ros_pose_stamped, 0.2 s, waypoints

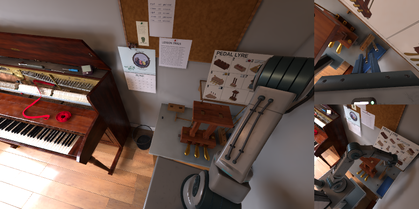R 552 -238 366, 8 11 -99, 75 -66 -1, 16. Base. Camera -2 172 920, 62 18 -76, 28 -96 0
pose: {position: {x: 0.5516, y: -0.2382, z: 0.3659}, orientation: {x: -0.910, y: -0.410, z: -0.058, w: 0.032}}
gripper: {position: 0.0159}
base: {forward: 0.0000, left: 0.0000, turn_left: 0.000}

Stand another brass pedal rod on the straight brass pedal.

pose: {position: {x: 0.5514, y: -0.2383, z: 0.3661}, orientation: {x: -0.910, y: -0.410, z: -0.058, w: 0.032}}
gripper: {position: 0.0005}
